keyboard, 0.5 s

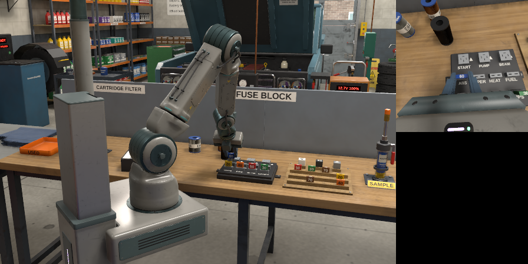R 133 540 1626, 18 81 56, 96 0 -30, 28. Base. Camera 615, 0 27 96, 100 0 0

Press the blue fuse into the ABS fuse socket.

> a1 f15 w1 x28
